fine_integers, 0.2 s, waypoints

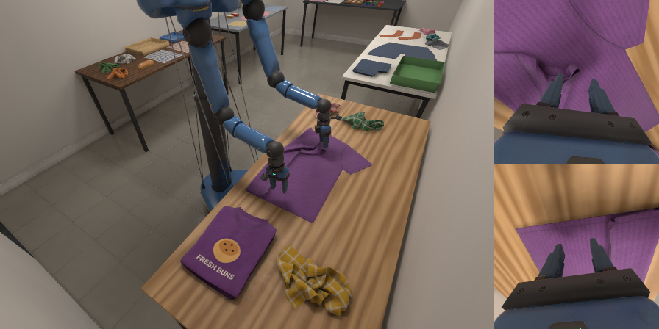R 530 -304 896, 14 0 -99, -99 1 -14, 50. L 588 132 893, 18 -3 -98, 60 -79 13, 50. Base. Camera 858 -1035 1798, -41 60 -68, 84 54 -4
52985,-30415,89572,-21404,21515,-1551,4968,58777,13171,89301,28858,9790,2551,4964,0,0,0

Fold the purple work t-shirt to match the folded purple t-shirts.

53001,-30420,89565,-21404,21515,-1550,4968,58609,13262,88963,29540,7860,2869,4664,1,-10,-3
